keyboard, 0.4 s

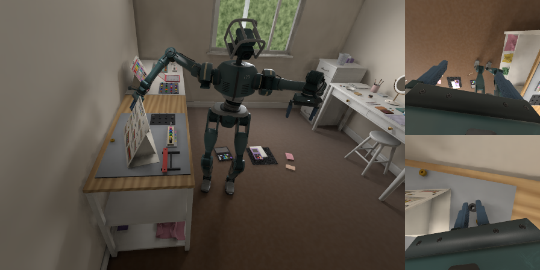R -489 779 1378, -51 81 -29, -52 -2 85, 17. L 542 506 912, 0 100 0, -99 0 13, 110. Base. Camera 906, 4 59 81, 100 -7 0

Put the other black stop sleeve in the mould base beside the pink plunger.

R> d95 s1 q15 l2 x6
